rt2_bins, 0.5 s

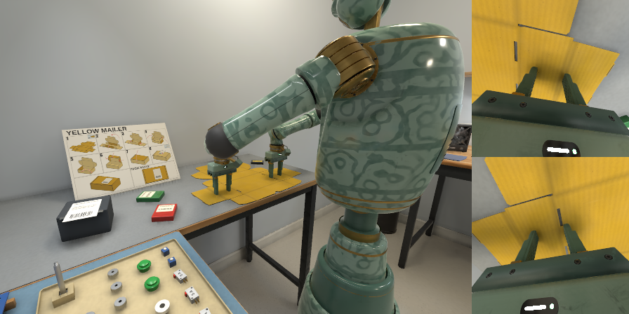R 405 -132 15, 1 0 -100, 23 97 0, 50. L 477 174 15, 2 -1 -100, 24 97 0, 50. Base. Camera -108 780 374, 62 -74 -25, -77 -64 -1

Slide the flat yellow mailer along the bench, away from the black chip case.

0 115 131 129 128 128 128 139 115 131 128 128 128 128 139 128 128 128
